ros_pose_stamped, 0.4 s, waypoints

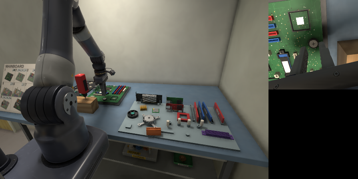R 471 78 73, 0 0 -100, -98 -20 0, 25. Base. Camera -183 -334 424, 86 28 -42, 27 -96 -7
pose: {position: {x: 0.4715, y: 0.0781, z: 0.0734}, orientation: {x: 0.774, y: -0.633, z: 0.001, w: 0.002}}
gripper: {position: 0.0254}
base: {forward: 0.0000, left: 0.0000, turn_left: 0.000}

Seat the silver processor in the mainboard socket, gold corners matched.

pose: {position: {x: 0.4587, y: 0.0103, z: 0.1152}, orientation: {x: 0.769, y: -0.640, z: 0.001, w: 0.001}}
gripper: {position: 0.0360}
base: {forward: 0.0000, left: 0.0001, turn_left: 0.000}
